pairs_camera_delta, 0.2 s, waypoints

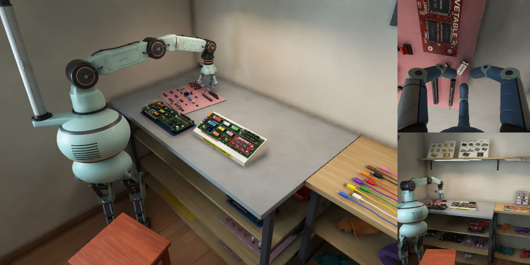R 65 -284 1808, 5 84 55, 99 -13 10, 28, tips 0 -22 132, 19 11 132, -19 11 132. Base. Camera 805, -6 -83 -55

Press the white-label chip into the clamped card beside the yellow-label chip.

position x=+0 y=+12 z=+10 rotation rx=+0.1 ry=+0.0 rz=-0.1 grip=-1 thumb thumb_x=+0 thumb_y=+0 thumb_z=+0 index index_x=+0 index_y=+0 index_z=+0 middle middle_x=+0 middle_y=+0 middle_z=+0 | base forward=+0 left=+0 turn_left=+0.0
